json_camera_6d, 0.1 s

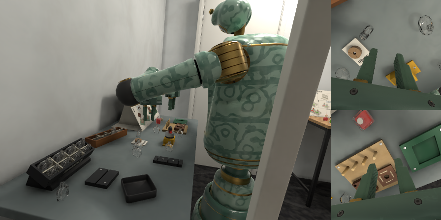R 39 -14 1166, -7 98 21, 45 -16 88, 30. L -83 42 915, -8 97 21, 88 -3 47, 30. Base. Camera 343, 8 -97 -21
{"right": {"position": [0.039, -0.014, 1.166], "rotation": [-0.889, -0.155, 0.432, 0.453, -0.155, 0.878], "gripper": 0.030}, "left": {"position": [-0.083, 0.042, 0.915], "rotation": [-0.466, -0.224, 0.856, 0.881, -0.026, 0.473], "gripper": 0.030}, "base": [0.000, 0.000, 0.000]}

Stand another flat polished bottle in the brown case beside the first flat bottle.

{"right": {"position": [0.039, -0.014, 1.166], "rotation": [-0.889, -0.156, 0.432, 0.453, -0.155, 0.878], "gripper": 0.030}, "left": {"position": [-0.030, 0.044, 0.930], "rotation": [-0.290, -0.218, 0.932, 0.954, 0.008, 0.299], "gripper": 0.030}, "base": [0.000, 0.000, 0.000]}
